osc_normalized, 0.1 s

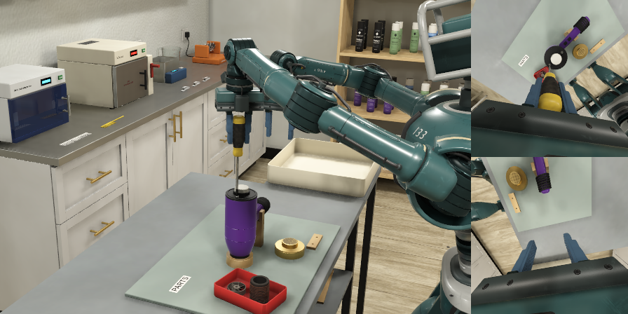R 501 -279 1111, 0 0 -100, 100 -8 0, 55. L 537 25 1183, 1 0 -100, -90 -43 -1, 29. Base. Camera 149 1352 1622, 27 -90 -33, -96 -29 2

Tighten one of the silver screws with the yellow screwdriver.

[0.000, 0.000, 0.000, 0.000, 0.000, 0.000, 0.00, 0.000, 0.000, 0.000, -0.003, 0.004, 0.343, 0.98, 0.000, 0.000, 0.000]
